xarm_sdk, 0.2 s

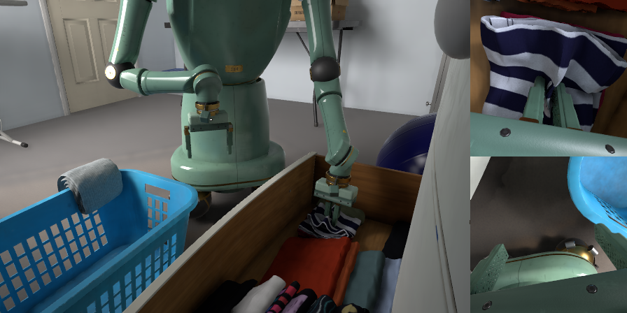R 347 -120 380, 0 0 -100, 0 -100 0, 110. L 508 215 184, 6 -8 -100, -76 -65 0, 11. Camera 1236 -246 741, -90 21 -39, 23 97 -1
right.set_servo_cartesian([346.7, -119.9, 380.1, 180.0, -0.1, 0.0])
right.set_gripper_position(850)
left.set_servo_cartesian([508.3, 215.2, 183.7, 179.8, -5.6, -49.7])
left.set_gripper_position(89)

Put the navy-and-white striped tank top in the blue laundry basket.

right.set_servo_cartesian([346.9, -119.9, 379.8, 179.9, -0.1, 0.0])
left.set_servo_cartesian([507.4, 215.6, 181.2, 179.8, -5.7, -49.7])
left.set_gripper_position(45)
